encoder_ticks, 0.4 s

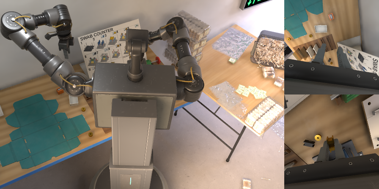R joints 98 -2 -121 93 -58 6 -9, 483 -16 84, 1 0 -100, 24 -97 0, 16. L joints 139 53 -126 127 -78 25 65, 410 370 311, 0 0 -100, 100 -4 0, 32. Torso joints 744. Base. Camera -898 25 1557, 64 -4 -77, 0 -100 5
3165,2022,670,3109,1387,2115,1949,16,3625,2652,612,3490,1165,2329,2787,32,744,0,0,2048

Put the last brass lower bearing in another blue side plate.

3265,2113,710,3393,1370,2086,1973,0,3625,2651,611,3490,1166,2328,2787,32,744,0,0,2048
